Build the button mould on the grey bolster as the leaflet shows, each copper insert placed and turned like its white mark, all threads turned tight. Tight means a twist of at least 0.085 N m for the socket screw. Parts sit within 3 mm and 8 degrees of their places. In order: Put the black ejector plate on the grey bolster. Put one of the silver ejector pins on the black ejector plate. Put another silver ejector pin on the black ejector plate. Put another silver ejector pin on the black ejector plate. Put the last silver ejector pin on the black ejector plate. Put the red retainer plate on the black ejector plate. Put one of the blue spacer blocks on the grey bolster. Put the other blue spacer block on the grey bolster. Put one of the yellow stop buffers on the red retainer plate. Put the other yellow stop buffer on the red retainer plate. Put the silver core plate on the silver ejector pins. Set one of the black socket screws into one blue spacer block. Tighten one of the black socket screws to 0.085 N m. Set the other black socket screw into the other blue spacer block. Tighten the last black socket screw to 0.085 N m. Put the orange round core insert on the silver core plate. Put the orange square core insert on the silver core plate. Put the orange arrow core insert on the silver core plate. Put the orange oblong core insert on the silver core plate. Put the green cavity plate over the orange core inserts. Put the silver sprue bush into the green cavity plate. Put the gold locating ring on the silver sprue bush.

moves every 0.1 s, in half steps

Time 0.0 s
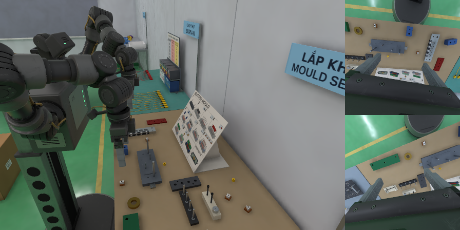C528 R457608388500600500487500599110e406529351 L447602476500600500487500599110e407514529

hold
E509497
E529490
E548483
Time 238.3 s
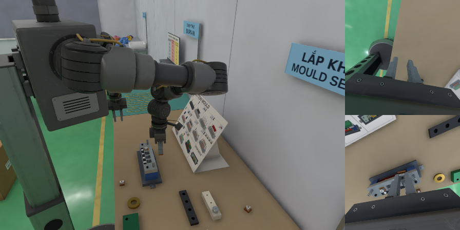C528 R480648443500600500513500401014e529552413 L417647514500600500596500527026e397547563

R407502546502474501500
R432516535500480500500
R455532521500486500500
R479536509
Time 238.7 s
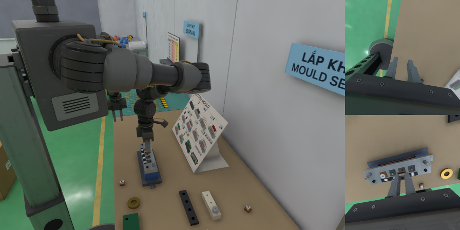C528 R467652450500600500526500403014e518556428 L417647514500600500596500527026e397547563

R493528502
R500516500
hold
hold
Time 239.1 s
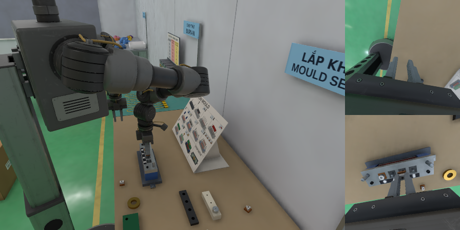C528 R466655450500600500526500403014e516559428 L417647514500600500596500527026e397547563

hold
R500502500
R503506500
R503508500499500502500
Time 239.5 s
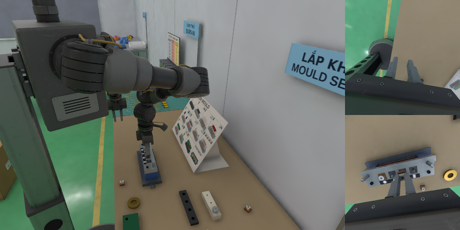C528 R467656450500600500526500403014e516560427 L417647514500600500596500527026e397547563

R500510500495500504500
R498510499492500504500
R498510499492500504500
R498508499495500504500
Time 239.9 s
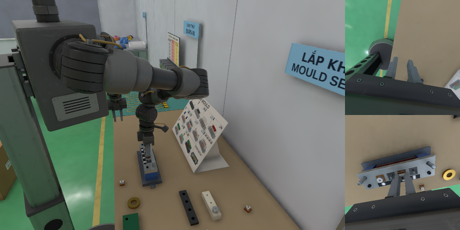C528 R467658450497600495526496404014e516561427 L417647514500600500596500527026e397547563

R498508499
R500506500
R503502502
hold
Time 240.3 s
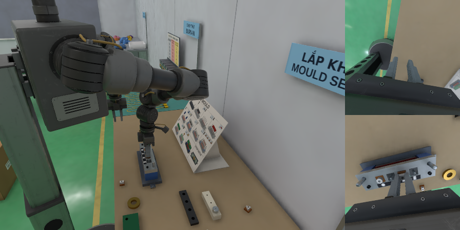C528 R467659450497600495526496404014e516562427 L417647514500600500596500527026e397547563

R504502505
R502502504501500498500
R502502504505500496500
R500504503508500496500
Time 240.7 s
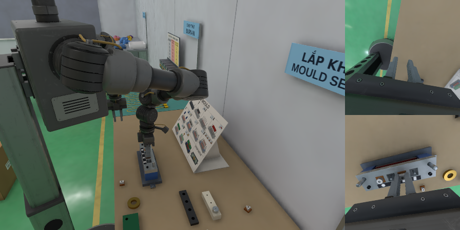C528 R467659450498600496526497404014e516562427 L417647514500600500596500527026e397547563

R500506503508500496500
R500506500
R500508500504500498500
R500506500504500498500
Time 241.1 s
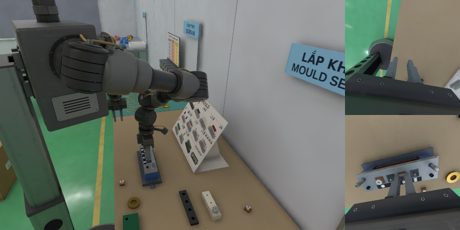C528 R467661450500600500526500403014e516563426 L417647514500600500596500527026e397547563

hold
R500500500
hold
hold
R500500500500500500511
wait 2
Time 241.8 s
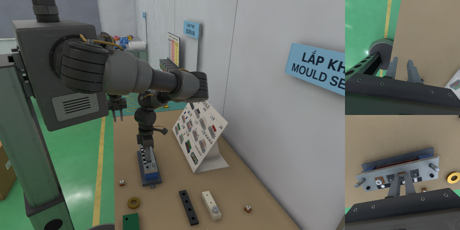C528 R467661450500600500526500403017e516564426 L417647514500600500596500527026e397547563

hold
hold
hold
R498492499
R500476500
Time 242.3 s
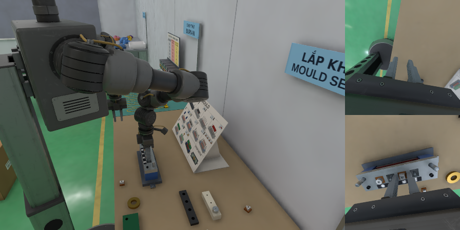C528 R467660450500600500526500403025e516563426 L417647514500600500596500527026e397547563

R507462498
R517452490500498500500
R540458475500496500500
R571476460500492500500
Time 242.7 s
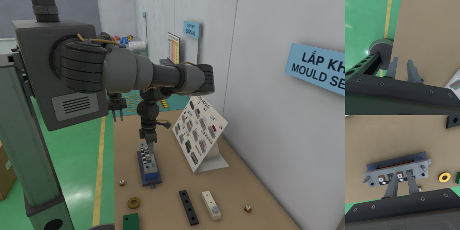C528 R472651447500600501528500404025e520557424 L417647514500600500596500527026e397547563

R597492445500490500507e566466410
R610500437500488500500
R616500433499486502500
R617500432499486502500
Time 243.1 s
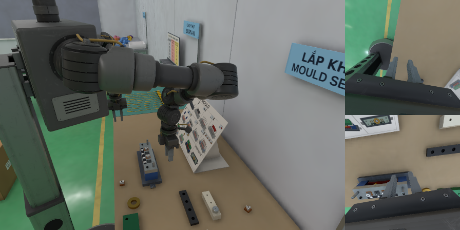C528 R496651434500600500537500407032e534550402 L417647514500600500596500527026e397547563

R618500433500486500500
R618500433501486498500
R620500431500486500500e518468397
R620500431500488500500
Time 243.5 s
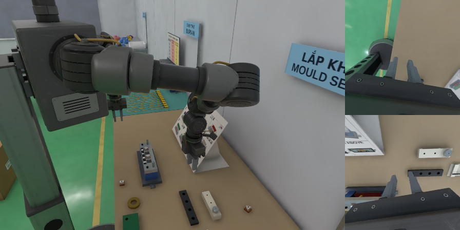C528 R521651420499600500546500411032e540545378 L417647514500600500596500527026e397547563

R620500434500488500500
R620500434501486498500e499492417
R617500434501486498500e495500429
R620500431498486499500
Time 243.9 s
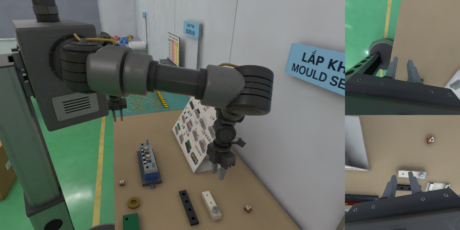C528 R546651406499600500554501416032e541542361 L417647514500600500596500527026e397547563

R616500433498486499500
R611502440501488498500
R593514447501490498500
R571534460498492499500
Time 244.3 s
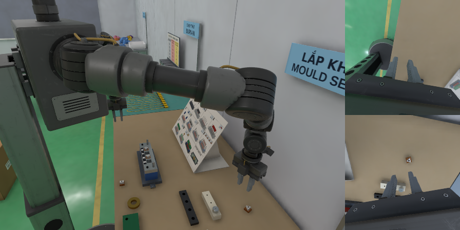C528 R567653394499600500561501421032e540542356 L417647514500600500596500527026e397547563

R545556476498494499500
R524574488
R508570496
R500552500
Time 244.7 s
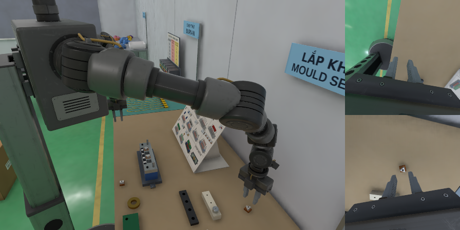C528 R572667392499600500562500422032e539552362 L417647514500600500596500527026e397547563

R497528500
hold
hold
hold
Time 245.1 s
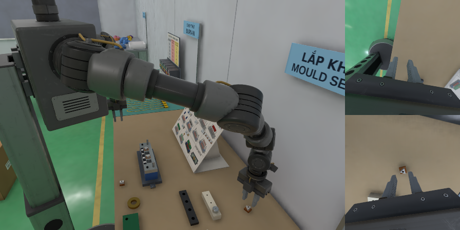C528 R572669392500600500562500422032e538555364 L417647514500600500596500527026e397547563

hold
R500510500
R500520500500498500500
R500532500
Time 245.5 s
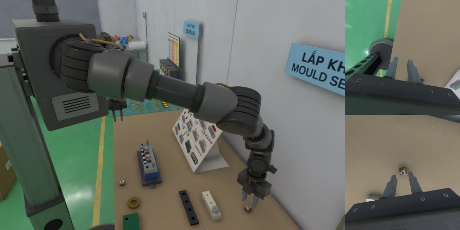C528 R572672392500600500563500422032e538556365 L417647514500600500596500527026e397547563

R502538501
R499534502
R500522500
R500510500
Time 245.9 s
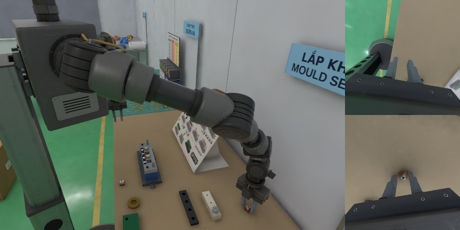C528 R572678392500600500563500422032e536562368 L417647514500600500596500527026e397547563

hold
hold
R500500500500500500469
hold
hold
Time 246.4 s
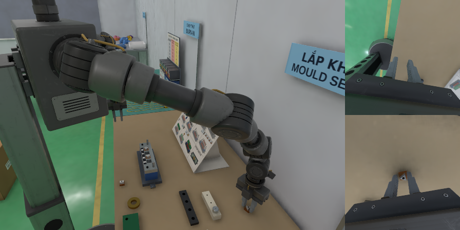C528 R572678392500600500563500422018e536562368 L417647514500600500596500527026e397547563

hold
hold
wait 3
R498482499
R498460499
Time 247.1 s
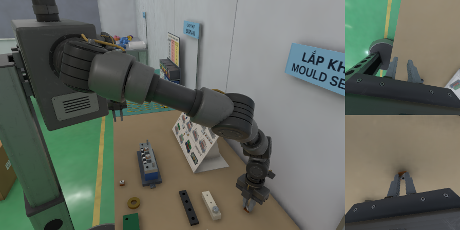C528 R572677392500600500563500422015e536561368 L417647514500600500596500527026e397547563

R500426500
R496400502500504500500
R482390511500510500500
R463402523499518502500
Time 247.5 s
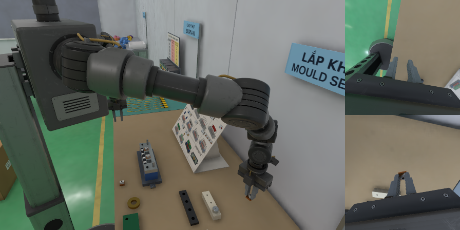C528 R571658393501600500560500420015e539547358 L417647514500600500596500527026e397547563

R441430536500530503500
R421454551500542503500
R404480561500552500500
R396494568500556500500
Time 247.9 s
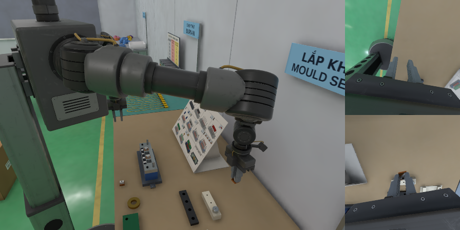C528 R555648402501600500536500407015e540542355 L417647514500600500596500527026e397547563

R390500569499558502500
R389500570500558503500
R389500570502560501500
R389500570500560500500e500524574
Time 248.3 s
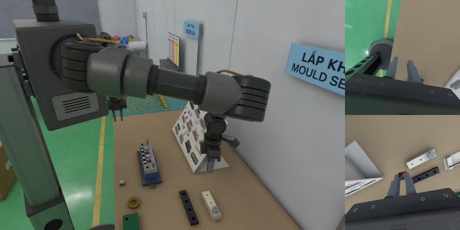C528 R532648416500600500494500400015e540548364 L417647514500600500596500527026e397547563

R388500569500560500500e497524589
R389500567499558502500
R389500570500560503500e483526604
R389500570500560500500e478510622
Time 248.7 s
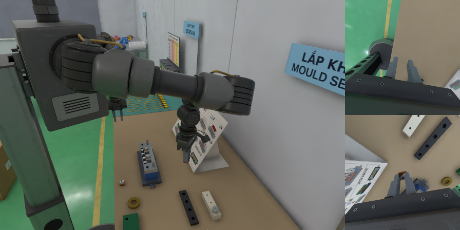C528 R509648431500600500454500411015e538553384 L417647514500600500596500527026e397547563

R388500569500560500500e470502629
R390498569500560500500e460498629
R390498569499560502500e448498628
R392498567499558502500e438496626
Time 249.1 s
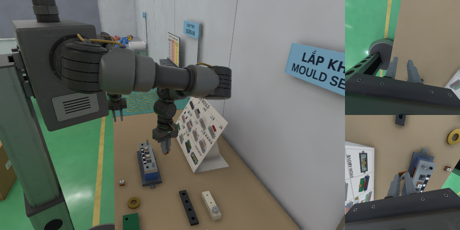C528 R486648445500600500421500439015e529554411 L417647514500600500596500527026e397547563

R400500563502554501500e434498610
R411504554500548500500e436494594
R436516540500536500500e447506565
R460530525500524500500e461522536
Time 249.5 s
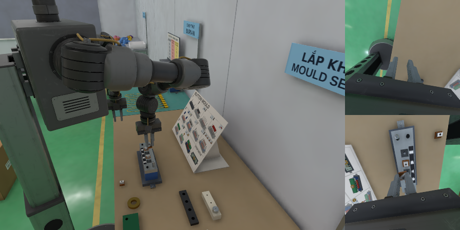C528 R468649456500600499405500468015e516553431 L417647514500600500596500527026e397547563

R479536512502512501500
R493530502
R501518498
hold
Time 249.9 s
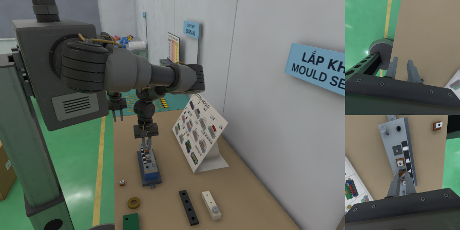C528 R465655457500600500404500473015e513559432 L417647514500600500596500527026e397547563

hold
hold
hold
hold
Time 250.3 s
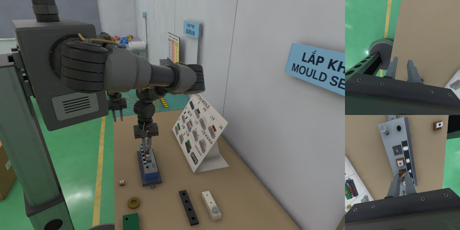C528 R465655458500600500404500473015e513559432 L417647514500600500596500527026e397547563

R500502500500502500500
R498504499
R498508499496500502500
R498510499495500504500
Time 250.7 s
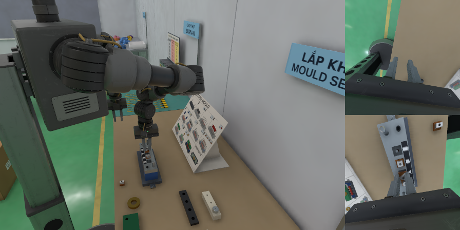C528 R465657457499600498404499474015e513559432 L417647514500600500596500527026e397547563

R500510500492500504500
R500508497492500504500
R498508499
R500508500
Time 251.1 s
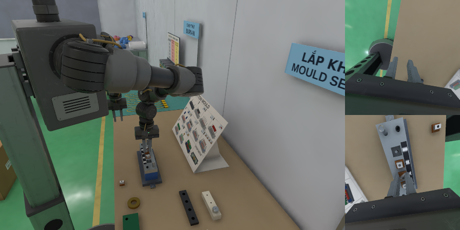C528 R465659457497600494404496474015e512561432 L417647514500600500596500527026e397547563

R502504501
R502500504
R504500505
R504500505
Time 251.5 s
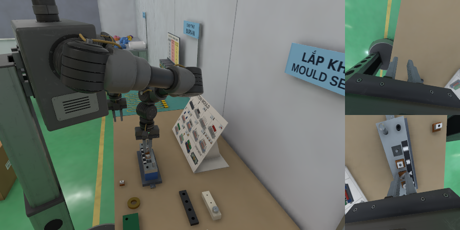C528 R465659458497600494404495474015e512561432 L417647514500600500596500527026e397547563

R502502504504500498500
R502502504507500498500
R500504503508502496500
R500506500508502496500
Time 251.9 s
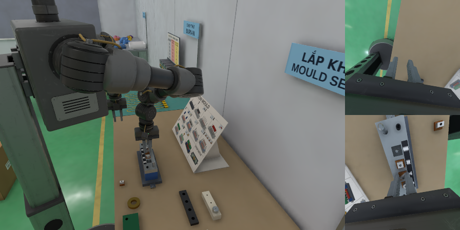C528 R465659458499600498403498474015e512561432 L417647514500600500596500527026e397547563

R500508500
R500508500504500498500
R498506499
hold
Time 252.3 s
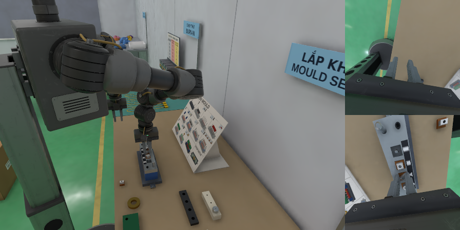C528 R465661457500600500403500474015e512563431 L417647514500600500596500527026e397547563

hold
hold
R500500500500500500510
hold
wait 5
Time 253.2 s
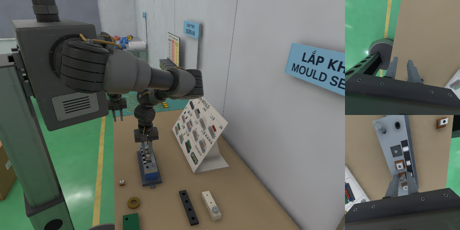C528 R465661457500600500403500474025e512563431 L417647514500600500596500527026e397547563

hold
R500492500
R500476500
R494462498500498500500
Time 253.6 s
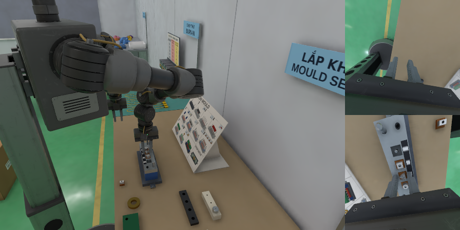C528 R465659457500600500403500474025e512561431 L417647514500600500596500527026e397547563

R482452494500492500500
R461456486500484500500e486468529
R434472479500472500500
R418486473498466499500
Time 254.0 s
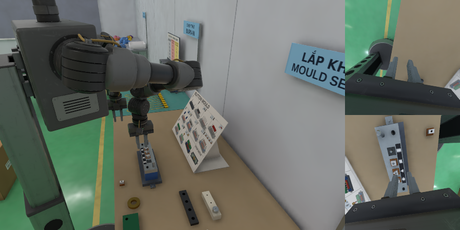C528 R457651455500600501407500463025e509556436 L417647514500600500596500527026e397547563

R416492473498466499500
R434496479500474500500
R455500484499482502500
R477500491500490500500
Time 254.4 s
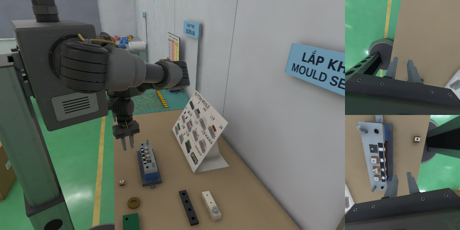C528 R443650450500600500416500446025e499559444 L417647514500600500596500527026e397547563

hold
hold
hold
B499500496
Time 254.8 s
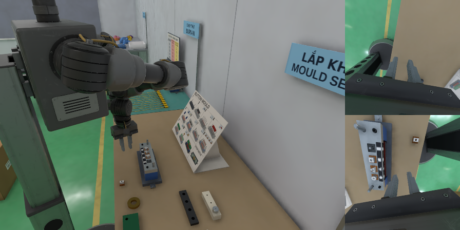C528 R442650450500600500417500444025e498559445 L417647514500600500596500527026e397547563

B495500484
B490500466
L502498497500502500500 B485501450
R500498493500500500500 B481501439
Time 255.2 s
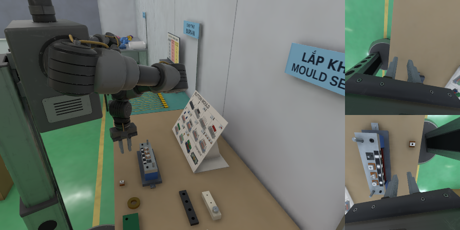C528 R442650444500600500412500452025e497559433 L423647510500600500598500518026e407547560

B480501435
B480501435
B481501440
B484501450
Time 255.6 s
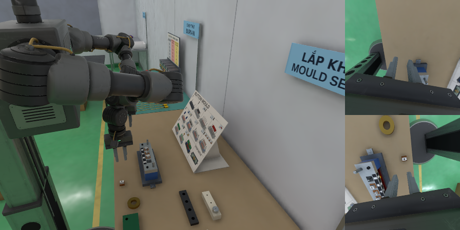C528 R440649428500600500405500470025e492559408 L434647497500600500600500499026e428547551

B490500466
B495500484
R501502504
L499502504
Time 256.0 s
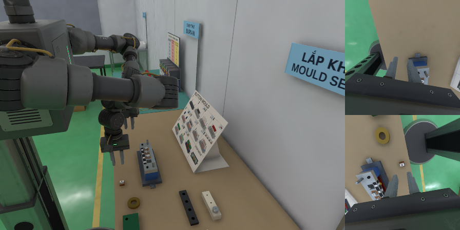C528 R438650424500600500403500476025e489559400 L437647493500600500600500492026e435547546

hold
hold
hold
hold
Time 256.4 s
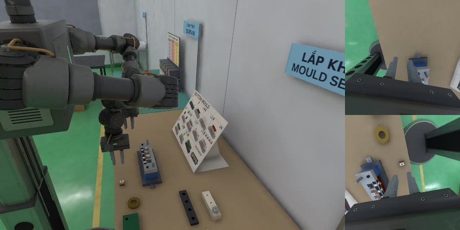C528 R438650424500600500403500476025e489559400 L437647493500600500600500492026e435547547

hold
hold
R502512501500500500509
R504526499500498500500
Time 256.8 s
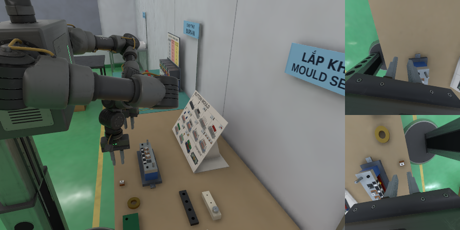C528 R439650424500600500403500476025e489559400 L437647493500600500600500492026e435547547

R504548499
R504564499
R501568498
R500560500
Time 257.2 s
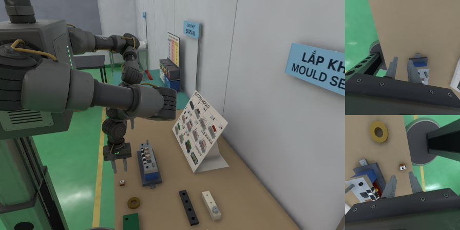C528 R439662424500600500403500475034e487568397 L437647493500600500600500492026e435547547

R500542500
R500526500e496524486
R501512498e497516489
hold
